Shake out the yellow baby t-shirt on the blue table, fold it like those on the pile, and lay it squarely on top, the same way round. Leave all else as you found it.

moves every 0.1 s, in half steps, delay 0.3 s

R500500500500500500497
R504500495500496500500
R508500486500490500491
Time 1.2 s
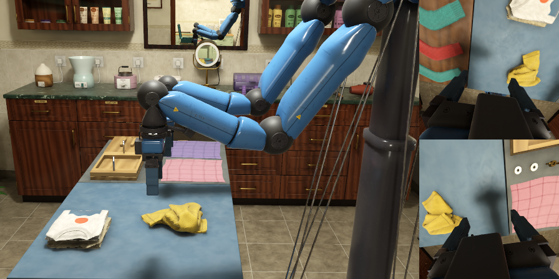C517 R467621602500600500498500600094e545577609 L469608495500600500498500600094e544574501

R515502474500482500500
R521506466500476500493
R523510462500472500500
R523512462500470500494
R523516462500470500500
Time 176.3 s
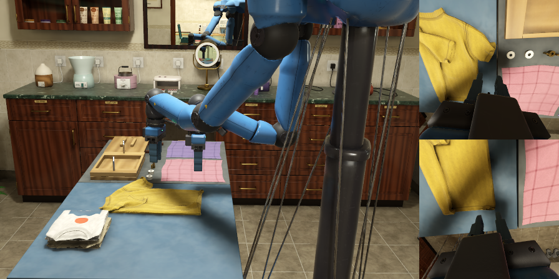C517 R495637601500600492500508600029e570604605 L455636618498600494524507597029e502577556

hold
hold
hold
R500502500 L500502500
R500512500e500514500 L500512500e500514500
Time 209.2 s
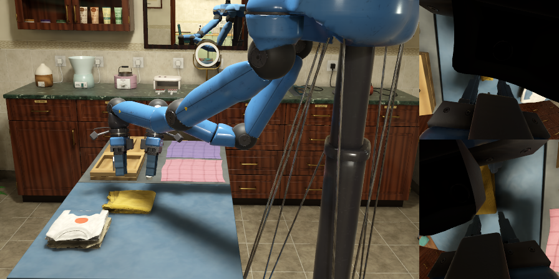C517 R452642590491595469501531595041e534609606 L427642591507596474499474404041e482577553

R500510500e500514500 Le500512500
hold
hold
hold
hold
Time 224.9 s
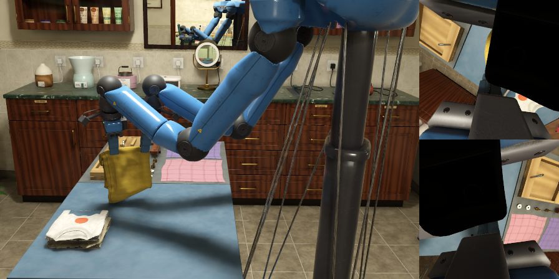C517 R448614583480596518461475589004e528593592 L424613573494596526539527412006e493591526

R482484490513476509500 L491484475511478507500
R479484489513476509500 L490484473511478507500
R475484487510478508500 L489486471511478507500
R474488485510478508500 L485488469510478508500
R474490485513478509500 L487490468509478506500
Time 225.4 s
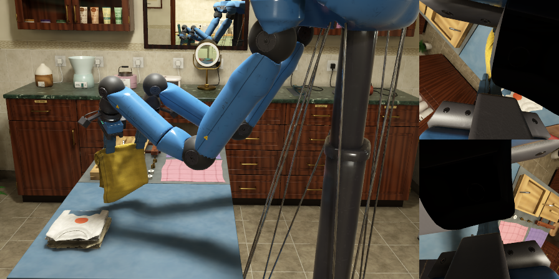C517 R443610580469592524446462575004e528593589 L422609567482592534553539425006e497595520

R473490484510476508500 L486488466507476507500
R471490480508476509500 L484490467507476507500
R468492480505476508500 L482492467508476509500
R465492477505476508500 L482492464506476510500
R464492476505476508500 L480494461505476508500
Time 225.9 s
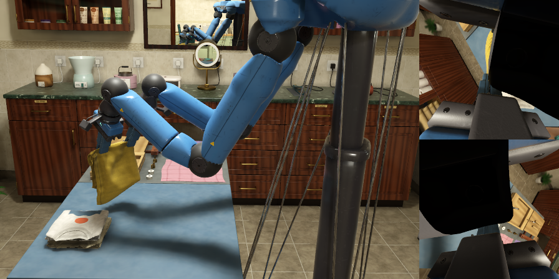C517 R435607576457587525435452558004e527592587 L418606558468587536565548441006e501598515

R462492474506474510500 L477494460505474508500
R460494473506474510500 L477496460505474508500
R459498469505476508500 L477496460505476508500
R457498465503476508500 L476498458503476508500
R456498464501476509500 L476500454503476508500
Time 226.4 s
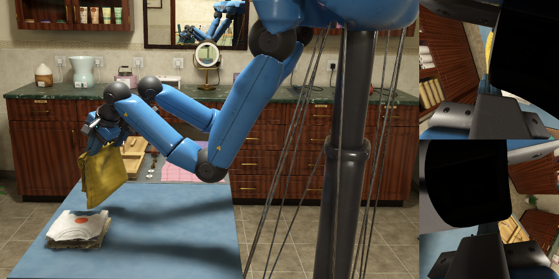C517 R425605569445582518428443539004e525590585 L412605547452582532572557461006e505600512

R453498463502476511500 L475500452504476510500
R454498460504476510500 L473500453504476510500
R453500459504476510500 L471498454503476508500
R453500459501476509500 L472500456501476509500
R454500460501478509500 L472500456501478509500
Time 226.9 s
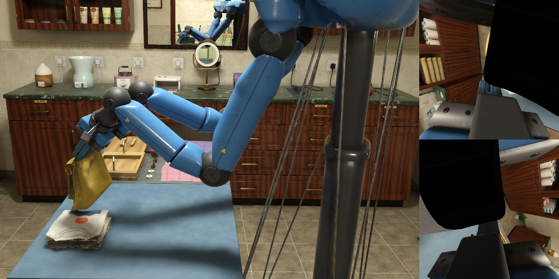C517 R412605559436577507425437521004e520586583 L405605535440577522574564480006e508601509

R455500462500478507500 L473502458500480507500
R456502464500480507500 L473502460500480507500
R456504464500480507500 L471504461500480507500
R456506464500480507500 L471506461500480507500
R457506465500482507500 L473506465500482507500
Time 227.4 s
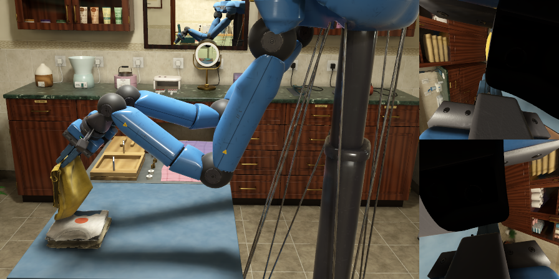C517 R400606548431572494428431505004e513579581 L397605523431572510572569495006e507601507

R464504473500486507500 L478504472501486506500
R474502481500490504500 L483504480500490504500
R486500490 L492500491499494503500
R498500497500498500500
R503498501 L503498501
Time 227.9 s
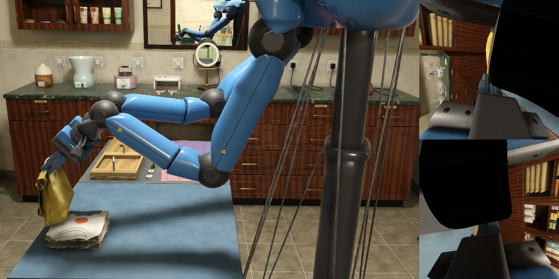C517 R389607540429568484432427494004e506570578 L390607514427568500568573505006e506600506

hold
hold
hold
hold
hold
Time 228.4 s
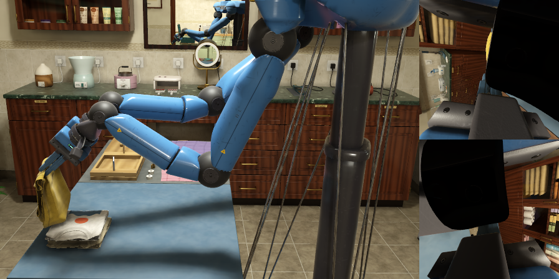C517 R389607539429568483432427494004e505570578 L390607514427568499568573506006e506600507

hold
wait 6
R503484501 L503484501
R507468503499500498500 L506468501501502497500
R516458507497500495500 L510458505501504494500
R524458511496504493500 L515456509500508493500
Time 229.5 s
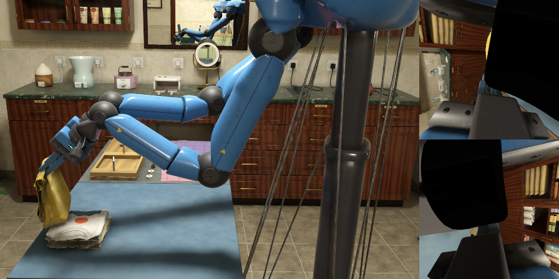C517 R389606539429568483432427494004e505570578 L390606514427568499568573506006e505600507

R531468516497512495500 L521468515499514494500
R540484519499522494500 L526484519499522494500
R550492523500526493500 L529492524500526493500
R556494526500526493500 L533494526500526493500
R561496526500526493500 L537494529500526493500
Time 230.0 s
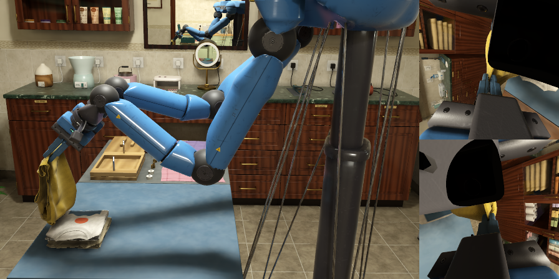C517 R396597543431571487428431502004e509574579 L395597517431572507572569498006e502599507

R563498525500526493500 L539496532499526494500
R563498522499526494500 L538498531499526494500
R563500517499526494500 L539500528499526494500
R562504513499526494500 L540502522499526494500
R561506511497528492500 L542504521497526492500
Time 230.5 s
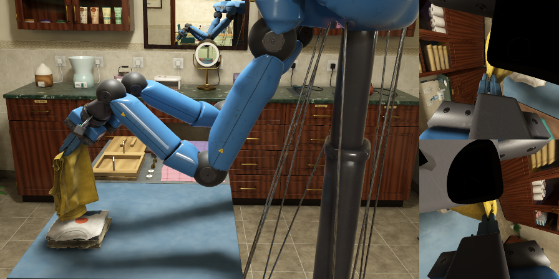C517 R413596549434575503427435520004e518583579 L405596525439576522573565479006e504600506

R563506510497528492500 L543506520497524492500
R563508510497526492500 L543508520496524493500
R563510510496526493500 L543510520496526493500
R562512508496526493500 L544510522499526494500
R559514508497526492500 L542512521496526493500
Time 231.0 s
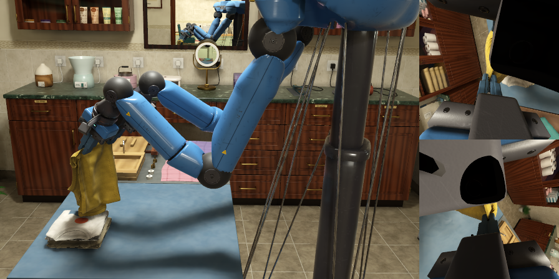C517 R430597553441579516430440540004e526588578 L416598531451580533570559460006e507601506

R556516507496526493500 L539514521493526493500
R554522504493524493500 L539520521493524493500
R553528505492524491500 L538528519492524491500
R553532505492524491500 L538534519492524491500
R549536503492524491500 L536536520492522491500
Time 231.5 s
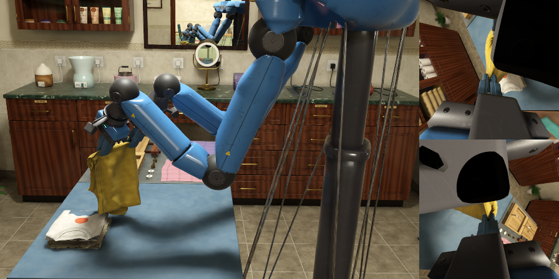C517 R446602555451584525438447558004e532592578 L428602537465585539562553442006e510602506

R537532503493520493500 L528530515493518493500
R527524502494514494500 L521522511495514496500
R514512500 L510512505
L503504501499502498500
hold
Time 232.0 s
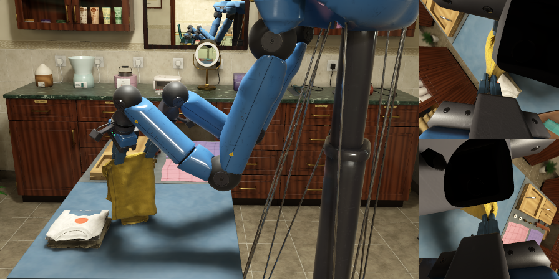C517 R457610556463589528448455573004e537595580 L436610541478589539553544427006e514603507

hold
hold
R500500500500502500500
hold
hold
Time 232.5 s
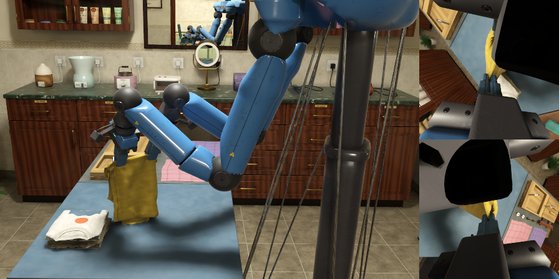C517 R457611556463589527448456573004e537596580 L436611542479590539552544427006e514603507

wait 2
R503502508497502499500 L502502511497502499500
R504506518494504499500 L502506522497504499500
R506510529493506497500 L502510534496508498500
R507514533492508495500 L504514540495510496500
R506516536491510496500 L503516543492510495500
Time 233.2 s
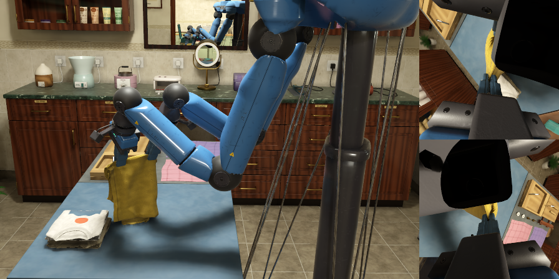C517 R458611557464589527449457574004e538596581 L436611543480590538552543426006e513603508

R506518536491510496500 L503516543493508497500
R508518535491510496500 L503516543493510497500
R507518533491510496500 L502516541492510495500
R507518533490510495500 L502518541492510495500
R507520533490512495500 L504520540492512495500
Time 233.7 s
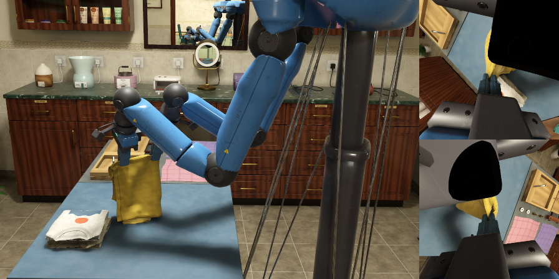C517 R459616566469592522454465581004e540599587 L437616554486593534547537420006e510602513

R507520531490512495500 L504520540491512496500
R506520529490512495500 L502520541491510496500
R507522531488510496500 L501522539492510498500
R507524531488510496500 L503522538492512498500
R505524530488512496500 L504522537491512496500
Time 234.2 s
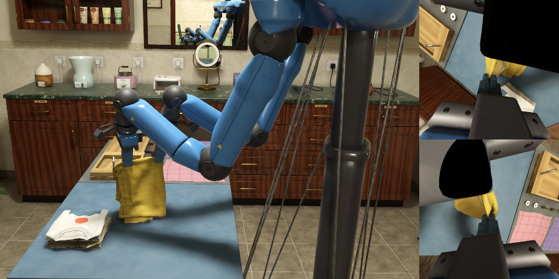C517 R461621575475596516461475589004e542600593 L438621565494596528539528412006e506599519

R505524527488512496500 L502522537490510495500
R505524527488512496500 L503524538488510496500
R504524528488512496500 L503524538489512497500
R504526526488512496500 L503526536489512497500
R506528525489510497500 L502526534489510497500
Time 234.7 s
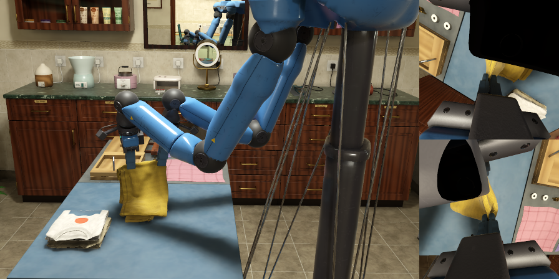C517 R463628583481598507470487594004e545602598 L438628576500598519531518407006e502596526

R506528525489510497500 L502526534489510497500
R503528524489512497500 L501528532489512497500
R503530524490510499500 L503530531492510498500
R505532523493508500500 L503532531494508499500
R505534523494508499500 L503534531496508500500
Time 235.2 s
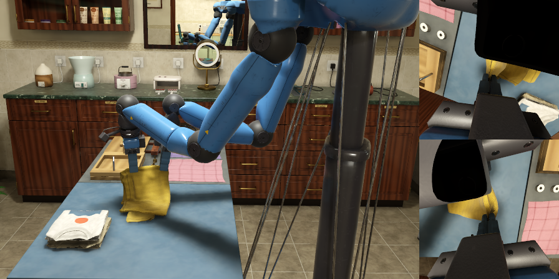C517 R464635590484599498480499598004e548603602 L439635586504600508521507402006e499591534

R504536521493508500500 L504534528496508500500
R503538520493508500500 L503538524496508500500
R502538518494506499500 L501538521496506500500
R500540514494504499500 L500540519496504500500
R500542512496504500500 L499540517496502500500
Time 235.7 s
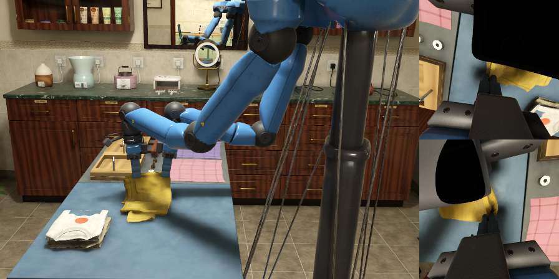C517 R465645596485599492488506599004e552604604 L440645594505600501513501401006e496586541

R501534509496504500500 L500534512497502499500
R501524506 L500524507
R501512502 L499512503
hold
R500500500
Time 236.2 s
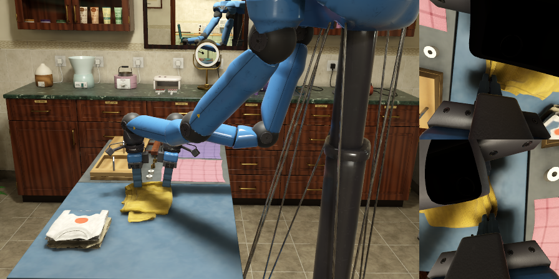C517 R465655600485598488492511599004e553605605 L440655598506600497509497400006e493581546

hold
hold
R500500500500500500512 L500500500498500501510
hold
hold
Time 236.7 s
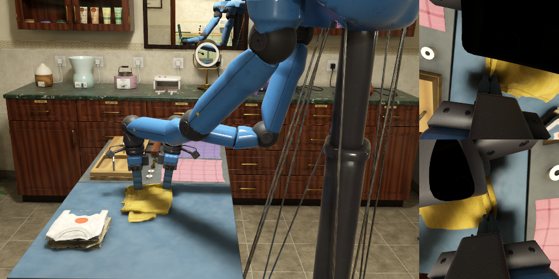C517 R465656600485598488492511599004e553605605 L440656599506600498509497400006e493581546

hold
hold
hold
hold
hold
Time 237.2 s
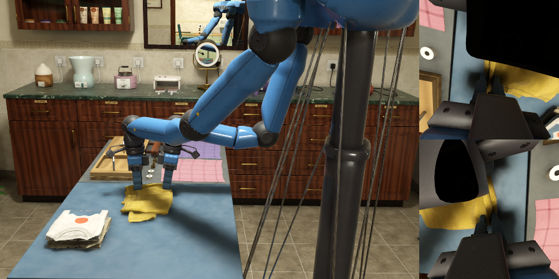C517 R465656600485598488491510599016e553605605 L440656599505600497509496401016e493581547

R501498502 L501498502
R501494506 L501492506
R500488512 L500488512
R498492515 L498492515
R497500518 L499500517
R500512514 L500510514
R501518509 L499518510
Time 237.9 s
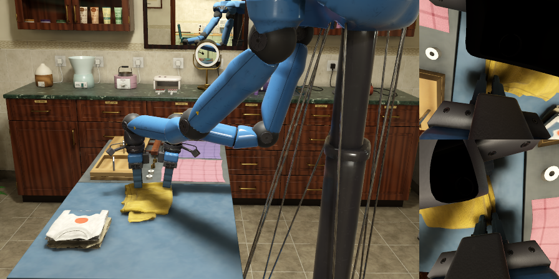C517 R465655602485598488491511599016e553604606 L439655601505600497509496400016e492579548

R500512504 L500514504
R501502502 L501500502
R500482500 L502480499
R501462497 L501462497
R499440491 L500442488
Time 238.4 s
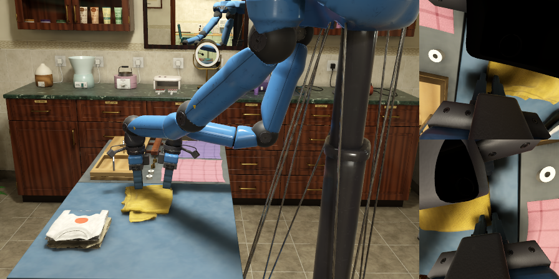C517 R465657605485598488491511599016e553604606 L439657603505600497509496401016e491576551

R500430486 L501432478
R501452490 L501454483
L500484493
hold
hold
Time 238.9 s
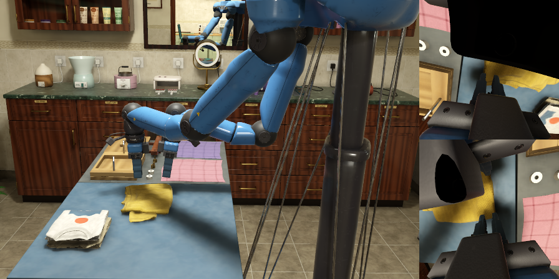C517 R465644603485598488492510599016e551604606 L439644600505600497509497400016e494582546

R500500500
hold
R499498498500496500500 L500498496500498500500
R497496499502488499500 L495496489502490499500
R493494500504480500503 L493492481503480501503
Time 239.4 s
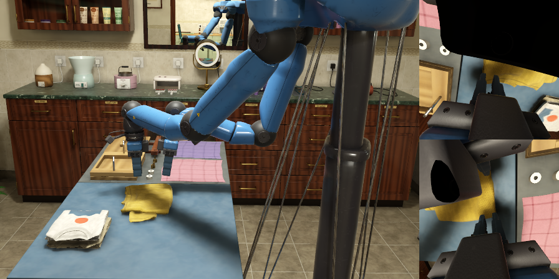C517 R465644603485598488492511599016e551604606 L439644600505600497509496401016e494582547

R490492499506474501500 L490490473503474501500
R487490499506468501504 L487490468503470501504
R484490501507466500500 L488492465503468501500
R481492500507466500506 L490490466503466501500
R481492500504468500500 L490492466503466501500
